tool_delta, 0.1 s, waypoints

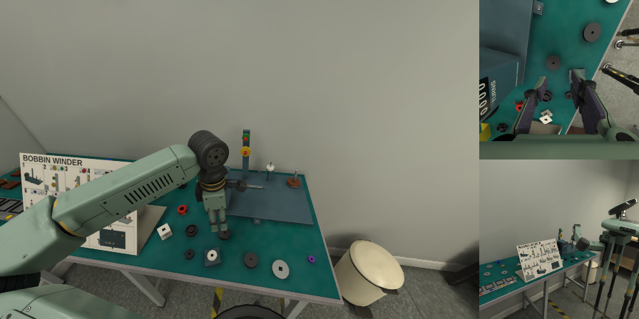R -63 428 290, 2 100 0, 14 0 -99, 42. Base. Camera 555, 0 58 81, 100 0 0

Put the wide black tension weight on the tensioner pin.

R427519521500502501500 B500500500
